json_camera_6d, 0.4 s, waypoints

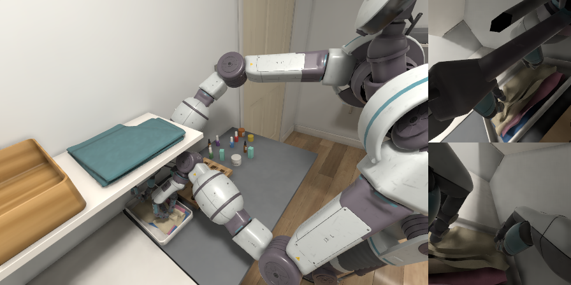R -323 251 920, -13 88 46, -87 13 -48, 0, tips 20 51 152, 31 65 155, 6 63 154. L -200 288 841, 1 85 52, 84 -29 47, 0, tips 18 -43 152, 32 -62 155, 5 -65 155. Base. Camera 755, -9 -82 -57
{"right": {"position": [-0.323, 0.251, 0.920], "rotation": [0.483, 0.459, -0.745, -0.866, 0.126, -0.484], "gripper": 0.000, "thumb": [0.020, 0.051, 0.152], "index": [0.031, 0.065, 0.155], "middle": [0.006, 0.063, 0.154]}, "left": {"position": [-0.200, 0.288, 0.841], "rotation": [-0.549, -0.432, 0.716, 0.836, -0.291, 0.465], "gripper": 0.000, "thumb": [0.018, -0.043, 0.152], "index": [0.032, -0.062, 0.155], "middle": [0.005, -0.065, 0.155]}, "base": [0.000, 0.000, 0.000]}

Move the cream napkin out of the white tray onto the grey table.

{"right": {"position": [-0.324, 0.253, 0.919], "rotation": [0.500, 0.452, -0.738, -0.859, 0.155, -0.488], "gripper": 0.005, "thumb": [0.021, 0.045, 0.152], "index": [0.031, 0.071, 0.155], "middle": [0.006, 0.068, 0.154]}, "left": {"position": [-0.201, 0.291, 0.841], "rotation": [-0.549, -0.433, 0.715, 0.836, -0.309, 0.454], "gripper": 0.012, "thumb": [0.020, -0.043, 0.152], "index": [0.031, -0.074, 0.155], "middle": [0.005, -0.074, 0.155]}, "base": [0.000, 0.000, 0.000]}
